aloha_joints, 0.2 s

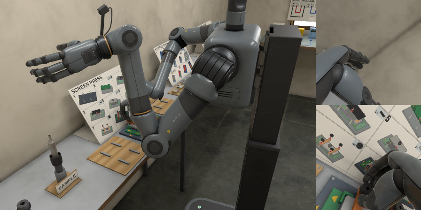R joints 72 40 -106 107 29 -72 121, 535 -42 867, 0 -1 -100, 97 -25 0, 24, tips 17 25 123, 25 66 124, 6 66 124, -14 43 57. L joints 25 19 14 140 -23 -98 107, 483 432 1347, 98 6 -17, 9 -98 16, 96, tips 17 13 122, 29 -106 123, 6 -107 125, -18 -107 121. Torso joints 731. Base. Camera -35 920 1545, 34 -81 -48, -93 -37 -3
[0.439, 0.326, 0.252, 2.445, -0.400, -1.715, 1.874, 1.00, 0.017, 0.013, 0.122, 0.029, -0.106, 0.123, 0.006, -0.107, 0.125, -0.018, -0.107, 0.121, 1.265, 0.706, -1.852, 1.871, 0.506, -1.250, 2.113, 0.26, 0.017, 0.025, 0.123, 0.025, 0.066, 0.124, 0.006, 0.066, 0.124, -0.014, 0.043, 0.057, 0.731, 0.000, 0.000, 0.000]

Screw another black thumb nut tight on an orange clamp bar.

[0.435, 0.324, 0.252, 2.446, -0.402, -1.713, 1.875, 1.00, 0.017, 0.013, 0.122, 0.029, -0.106, 0.124, 0.006, -0.107, 0.125, -0.018, -0.107, 0.121, 1.305, 0.831, -1.946, 1.895, 0.333, -0.860, 1.839, 0.27, 0.017, 0.025, 0.123, 0.025, 0.068, 0.124, 0.006, 0.068, 0.124, -0.014, 0.042, 0.062, 0.732, 0.000, 0.000, 0.000]
